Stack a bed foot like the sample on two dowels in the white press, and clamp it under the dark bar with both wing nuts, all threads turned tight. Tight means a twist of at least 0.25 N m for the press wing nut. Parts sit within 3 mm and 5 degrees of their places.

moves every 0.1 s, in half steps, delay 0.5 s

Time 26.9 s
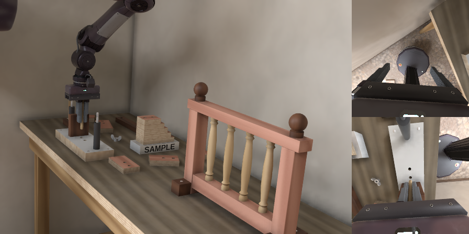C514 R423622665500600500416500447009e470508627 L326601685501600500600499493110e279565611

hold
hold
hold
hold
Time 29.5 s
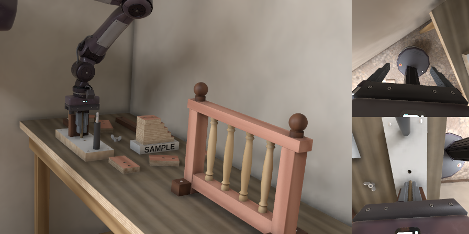C514 R423631665500600500416500447009e468513630 L325601685501600500600499492110e279565610

R500500500500500500500
L499500498
hold
hold
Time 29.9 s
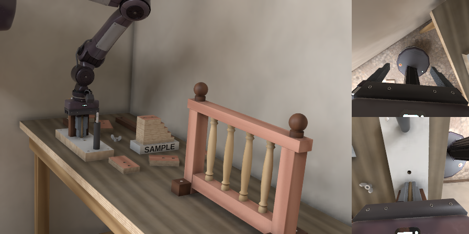C514 R423635665500600500416500446009e467515631 L325602685501600500600499492110e279565610

hold
R502500496
R505500493
R504498491
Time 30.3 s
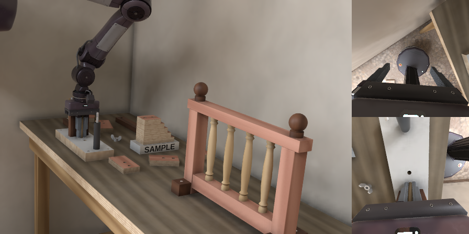C514 R423635665500600500416500446009e467515631 L325602685501600500600499492110e279565610

R504496491
hold
hold
R505496493498500497521
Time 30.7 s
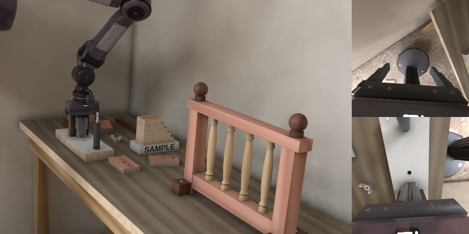C514 R423635665499600500416500446009e467515631 L325602685501600500600499492110e279565610

hold
hold
R503496494
hold
hold
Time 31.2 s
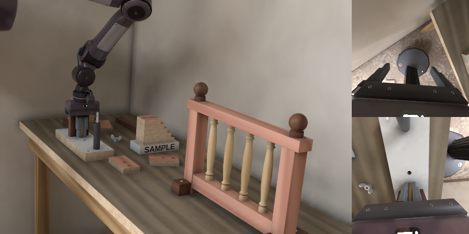C514 R423635665499600501416500446009e468515630 L325602685501600500600499493110e278565610

hold
hold
hold
hold
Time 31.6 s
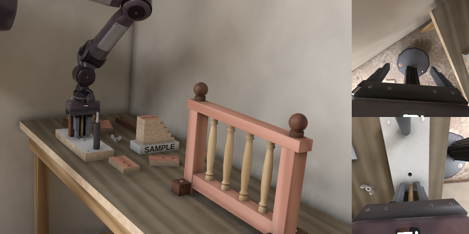C514 R424635664500600500415500447030e468515630 L325602685501600500600499492110e278565610

hold
hold
R498500497
hold
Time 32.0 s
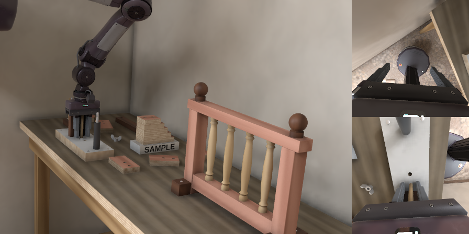C514 R424635665500600500416500446030e468515630 L325602685501600500600499493110e279565610

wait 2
R497466499
R497432499
R498400501
R498382504500500500503e513452467
R497386530e508454493
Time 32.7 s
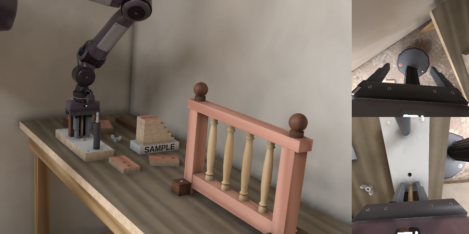C514 R424635664500600500416500446030e468515630 L325602685501600500600499492110e279565610

R497404562e498462529
R495446595e482476573
R492486621497502499505
R477510627
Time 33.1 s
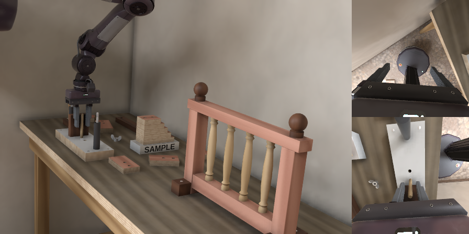C514 R424622664500600501416501446030e470509625 L325602685501600500600499492110e278565610

R460518623500500500500
R445522616
R436522609502500499503
R428522602e411520594
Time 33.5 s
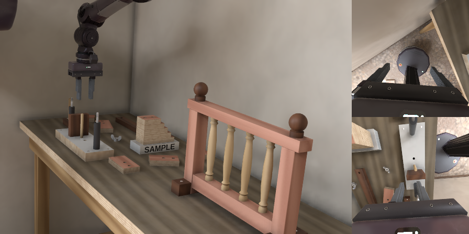C514 R424602677500600501415500447033e470501630 L325602685501600500600499492110e279565610

R428520595e405516583
R441514574
R458510550
R479504524
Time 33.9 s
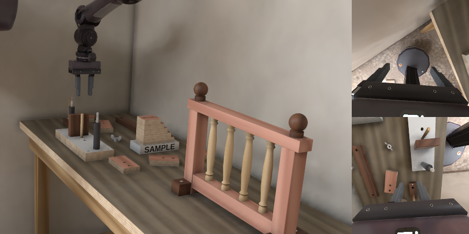C514 R416606705500600499415500447036e458505654 L325602685500600500600500492110e278565610

R493500504
hold
hold
hold
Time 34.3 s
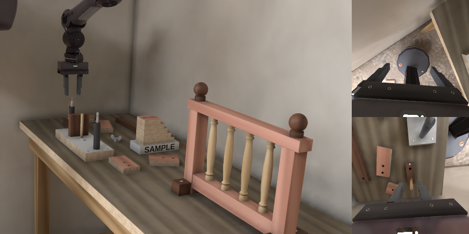C514 R403610724500600499415500447039e439508671 L325602685501600500600499492110e278564610

hold
R502498499
hold
hold
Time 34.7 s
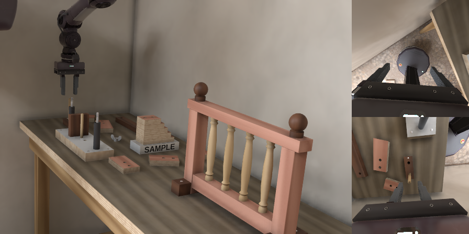C514 R399611729500600500415500447039e435509673 L325602685501600500600499492110e278564610

hold
R501522497501498502500
R501546497
R501558497
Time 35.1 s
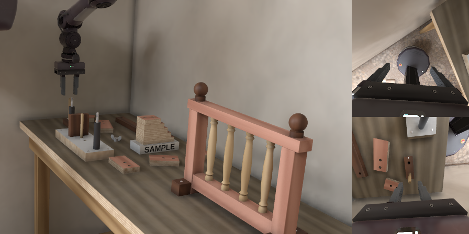C514 R399611729500600500415500447039e435509673 L325602685501600500600499492110e278564610

R500562500
R499564498
R499562498500500500461
R499552498
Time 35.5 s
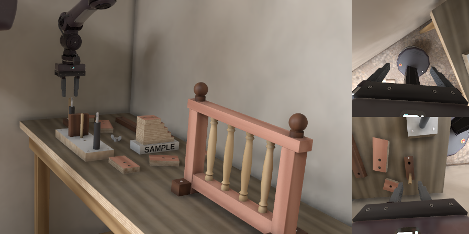C514 R399615729500600500416500446039e435510673 L325602685501600500600499492110e278564610

R499536498
R501518497
hold
hold
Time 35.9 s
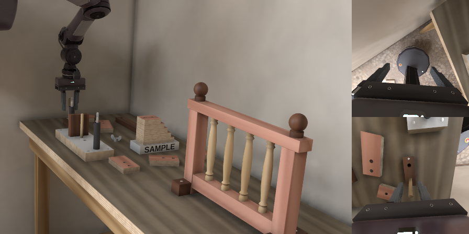C514 R399629729500600500416500446039e430519674 L325602685501600500600499492110e278564610

hold
hold
hold
R499470498502500499500e510478506
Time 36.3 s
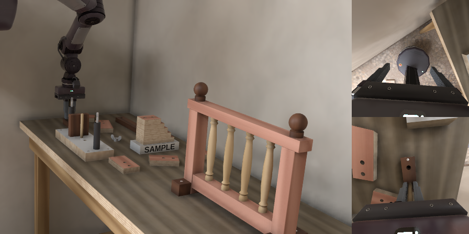C514 R399636729500600500416499446010e426524674 L325602685501600500600499492110e278564610

R502444496
R525434488
R551434480
R578432471
R595430465
R605434462e571450451
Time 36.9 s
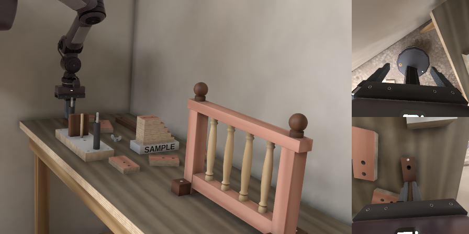C514 R399636729500600500416500447009e427522674 L325602685501600500600499492110e278565610

R607436461
R600434453
R591430445
R575424431
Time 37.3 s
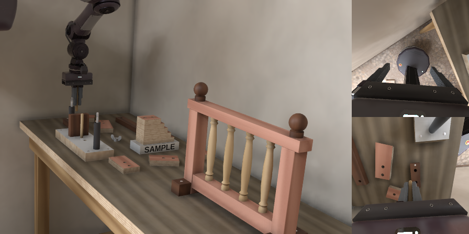C514 R410619725500600501416501446009e441512669 L325602685501600500600499492110e278565610

R555420419
R524420407e537464409
R499422399e529458407
R473430395e518462415
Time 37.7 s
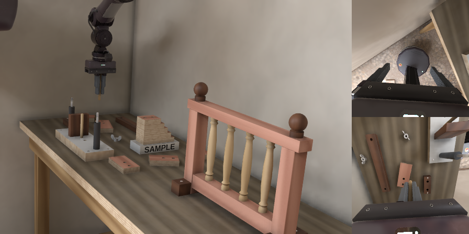C514 R433605717500600501416500446009e457502654 L325602685501600500600499492110e278565610

R455440395e512476421
R444466392e507496429
R442500393497502499500
R451548408
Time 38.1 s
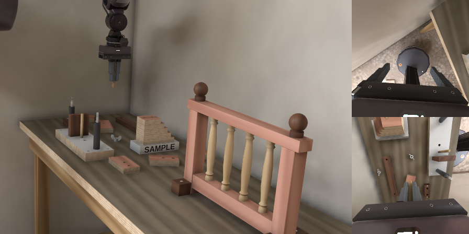C514 R446588699500600501416501446009e468494633 L325602685500600500600499492110e278565610

R461588430
R473612453
R481622472
R487624482e500546528
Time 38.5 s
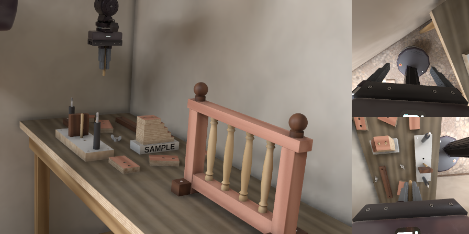C514 R437575676500600501416501446009e472489614 L325602685501600500600499492110e279565610

R491616489e497554527
R496592493e496546521
R498564497
R497532499
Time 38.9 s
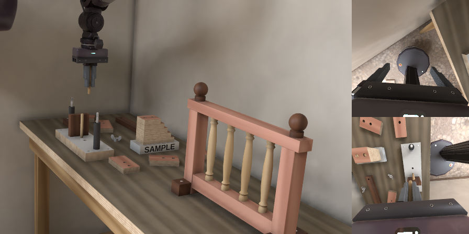C514 R429592660500600500415500447009e473496609 L325602685501600500600499492110e279565610

hold
hold
hold
hold
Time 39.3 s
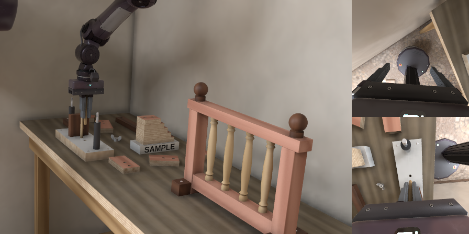C514 R428617658500600500415500447009e472506616 L325602685501600500600499493110e279565610

hold
R496498500
hold
hold
hold
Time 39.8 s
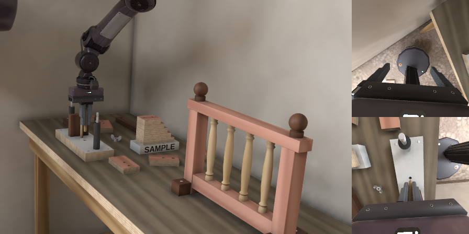C514 R428622658500600500415500447009e472508617 L325602685501600500600499492110e279565610

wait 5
R500516500
R502532499
R502532499
R497522499
R496514498
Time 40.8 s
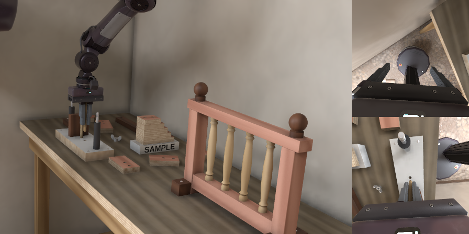C514 R427622658500600500415500447009e472508617 L325602685501600500600499492110e279565610

R499510498
R497508499
R497508499
hold
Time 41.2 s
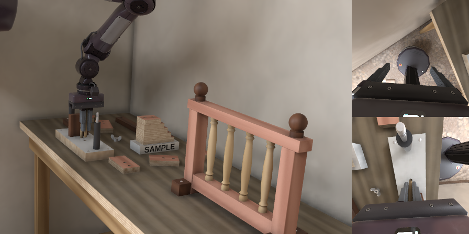C514 R428627658500600500415500447009e471510619 L325602685501600500600499492110e279565610

hold
hold
hold
R499510498
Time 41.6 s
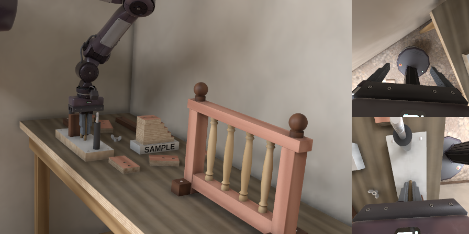C514 R428630658500600500415500447009e471511620 L325602685501600500600499492110e279565610

R499520498
R499526498
R499530498
R500532500
R500532500
R499526498
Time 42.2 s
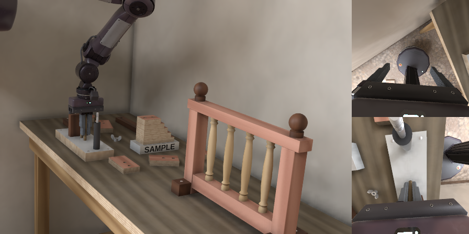C514 R428631658500600500415500447009e470512621 L325602685501600500600499492110e279565610

hold
hold
hold
R501514497
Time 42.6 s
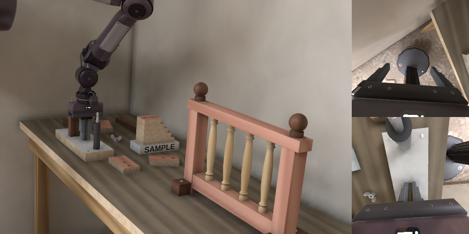C514 R428635658500600500415500447009e470514623 L325602685501600500600499492110e279565610

R501506497
R501498497
R501494497
hold
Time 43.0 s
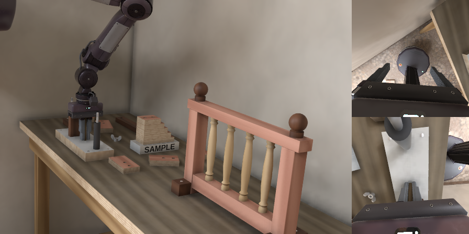C514 R428635658501600500415501447009e470514623 L325602685501600500600499492110e279565610

hold
hold
hold
R499494498499500498521
